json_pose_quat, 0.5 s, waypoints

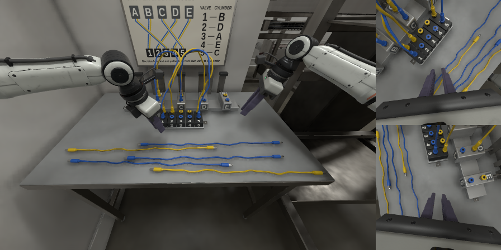R 602 -251 112, 13 30 -94, 94 -35 2, 21. L 513 115 95, 24 -17 -95, -67 -74 -4, 21. Base. Head 0 43. Camera 153 0 442, 73 0 -68, 0 -100 0
{"right": {"position": [0.602, -0.251, 0.112], "rotation": [0.088, -0.808, -0.565, -0.142], "gripper": 0.021}, "left": {"position": [0.513, 0.115, 0.095], "rotation": [0.036, 0.921, -0.360, 0.146], "gripper": 0.021}, "base": [0.000, 0.000, 0.000], "head": [0.000, 0.749]}

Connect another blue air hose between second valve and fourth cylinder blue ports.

{"right": {"position": [0.540, -0.309, 0.086], "rotation": [-0.045, -0.756, -0.652, 0.040]}, "left": {"position": [0.497, 0.139, 0.079], "rotation": [-0.050, 0.820, -0.569, -0.041]}}
